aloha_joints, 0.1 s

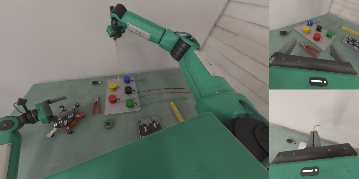R joints 92 24 -75 69 -119 71 30, 851 -130 376, 66 10 -74, 25 -96 10, 1. L joints 1 36 8 118 96 -69 130, 511 249 189, 39 -87 -30, -91 -41 1, 110. Torso joints 657. Base. Head -20 50. Camera 128 -25 643, 60 -22 -77, -34 -94 0
[0.019, 0.622, 0.131, 2.061, 1.681, -1.207, 2.278, 1.00, 1.606, 0.411, -1.308, 1.213, -2.084, 1.247, 0.519, 0.01, 0.657, 0.000, 0.000, 0.000, -0.345, 0.874]

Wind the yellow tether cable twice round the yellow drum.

[0.019, 0.622, 0.132, 2.062, 1.682, -1.207, 2.277, 1.00, 1.622, 0.295, -1.367, 1.119, -2.067, 1.160, 0.141, 0.00, 0.657, 0.000, 0.000, 0.000, -0.343, 0.875]
